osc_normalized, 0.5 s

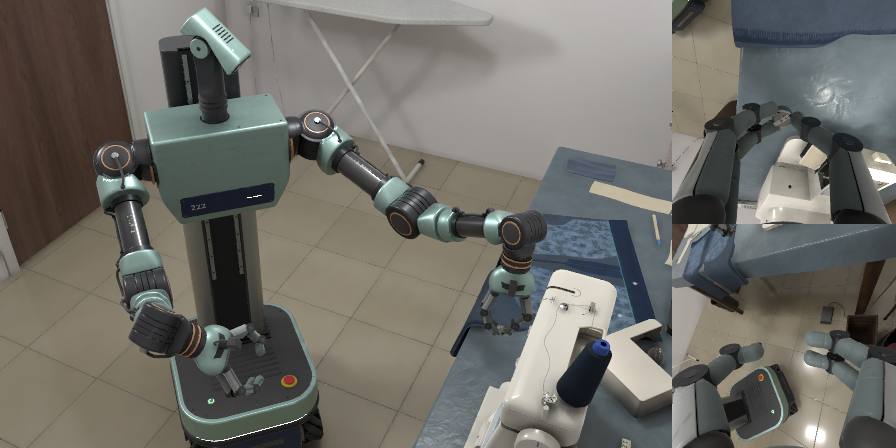R 637 -44 126, 2 75 -66, 82 -40 -42, 40, tips 0 -29 130, 12 28 131, -12 28 131. L 641 476 73, 13 -12 -98, 52 86 -4, 12, tips 0 15 145, 12 -15 146, -12 -14 145. Camera 1556 -199 1131, -77 26 -59, 32 95 0

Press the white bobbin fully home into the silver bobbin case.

[0.000, 0.000, 0.000, 0.000, 0.000, 0.000, 0.37, 0.000, 0.000, 0.000, 0.000, 0.000, 0.000, 0.000, 0.000, 0.000, -0.023, 0.031, -0.284, 0.167, 0.170, -0.127, 1.00, 0.000, 0.000, 0.000, 0.000, 0.000, 0.000, 0.000, 0.000, 0.000]
